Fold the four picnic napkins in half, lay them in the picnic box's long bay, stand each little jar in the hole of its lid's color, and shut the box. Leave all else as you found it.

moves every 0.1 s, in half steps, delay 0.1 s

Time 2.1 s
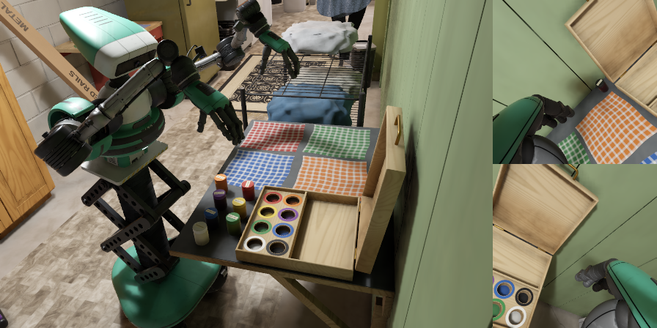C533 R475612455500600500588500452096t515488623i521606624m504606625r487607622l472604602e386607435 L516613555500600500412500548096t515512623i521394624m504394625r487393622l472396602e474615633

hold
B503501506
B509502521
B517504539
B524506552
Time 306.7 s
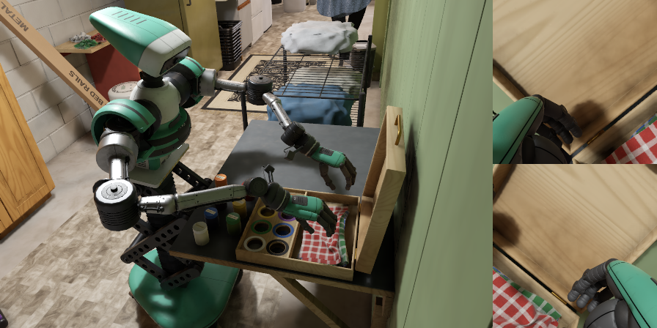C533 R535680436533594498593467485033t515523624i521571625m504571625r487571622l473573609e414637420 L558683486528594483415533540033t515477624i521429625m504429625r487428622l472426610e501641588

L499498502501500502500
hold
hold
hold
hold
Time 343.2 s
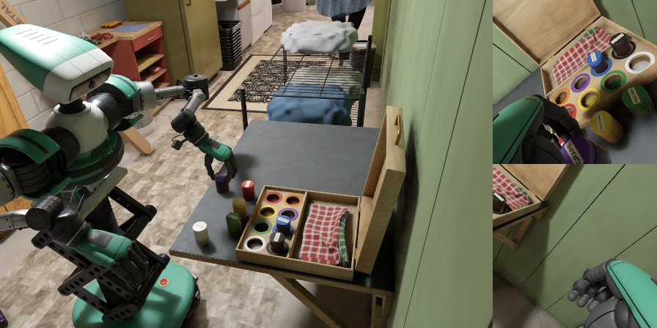C533 R424661388514599497597486481034t515522624i521571625m504572625r487572622l473573609e309626388 L467677499503600499404504528037t515484625i522433626m504433626r488440622l472438610e441636593

L584498465
L586498465499502498500e517496460
L587498464e517494458
L587498464499502498500e516498454
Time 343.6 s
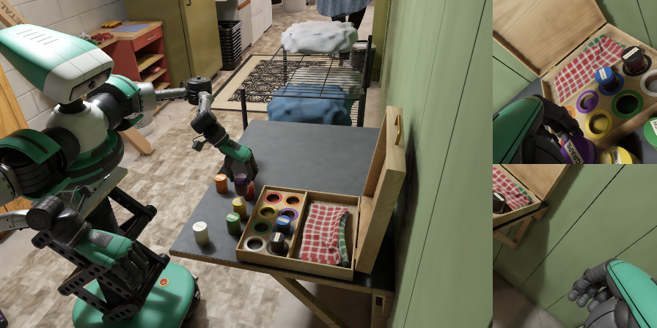C533 R424662388514599497597486481034t515522624i521571625m504572625r487572622l473573609e309626388 L484676492503600500405503530036t515484625i522433626m504433626r488440622l472438610e445636584

L586500465499504498500e515500450
L586500465e512498449
L584500467499502496500
L578502469
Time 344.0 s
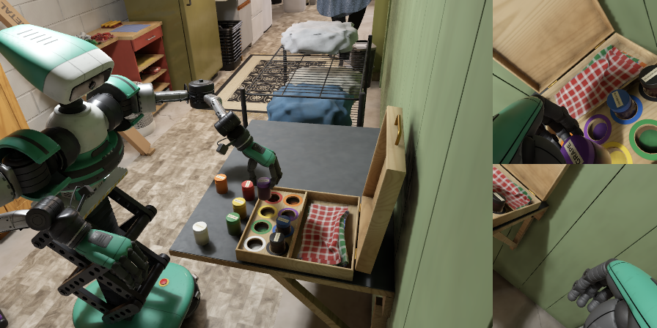C533 R424661388514599497597486481034t515522624i521571625m504572625r487572622l473573609e309626388 L502676484502600500405502532036t515484625i522433626m504433626r488440622l472438610e448636573

L563510473
L544520481499502498500
L524530491
L512538499
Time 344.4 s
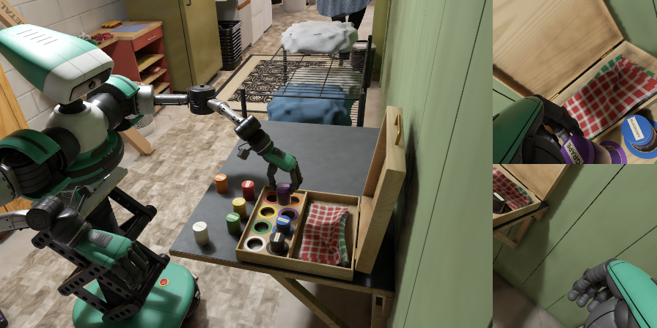C533 R424661388514599497597486481034t515522624i521571625m504572625r487572622l473573609e309626388 L516678478503600499406503533036t515484625i522433626m504433626r488440622l472438610e449636562

L504540501
L500536500
L500526500
L500516500
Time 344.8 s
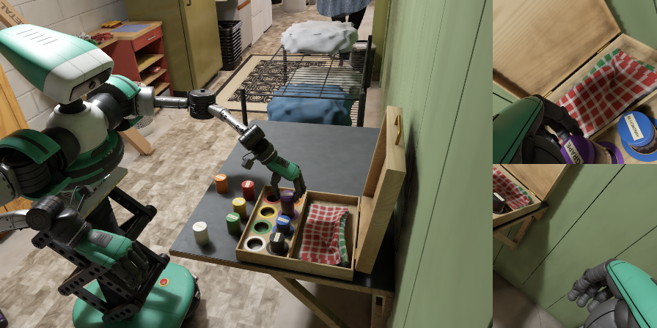C533 R424661388514599497597486481034t515522624i521571625m504572625r487572622l473573609e309626388 L517686478503600499406503533036t515484625i522433626m504433626r488440622l472438610e449640561

hold
hold
L500498500
hold
hold
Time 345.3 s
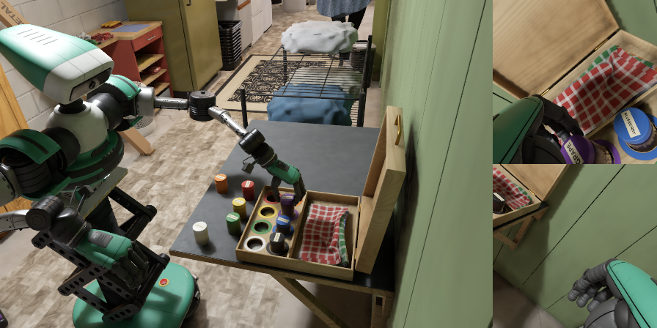C533 R424661388514599497597486481034t515522624i521571625m504572625r487572622l473573609e309626388 L517689478504600499406504533036t515484625i522433626m504433626r488440622l472438610e449641561

L500500500501500502500
L502502499503500503500
L502502499
L502504499502500501500
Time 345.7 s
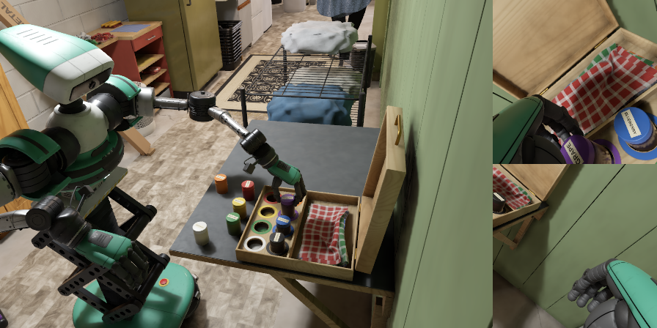C533 R424661388514599497597486481034t515522624i521571625m504572625r487572622l473573609e309626388 L518689478502600500406502533036t515484625i522433626m504433626r488440622l472438610e449641560

L502506501e501494496
L500508500t502484497m500508497
L500504500
L498506501
